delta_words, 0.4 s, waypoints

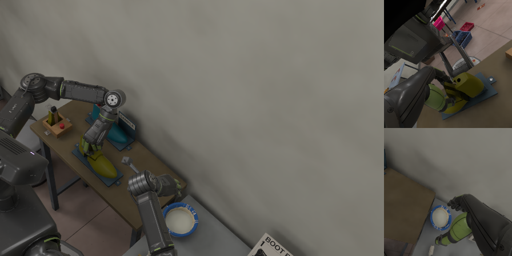R 106 1230 686, -1 100 0, 77 1 64, 86, tips 15 -4 124, 21 97 126, 3 97 126, -12 98 122, -28 98 106. L -142 1324 915, 8 99 -9, 63 2 78, 29, tips 15 -24 124, 24 -69 126, 7 -67 125, -10 -43 56, -22 -41 51. Camera 1419, 14 77 62, 98 -17 0

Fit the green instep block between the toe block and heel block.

R tipaway 0 open 1t500500500i500500500m500500500r500500500l500500500 L right 1 down 10 close 15t502481495i498511497m500509497r500500500l500500500
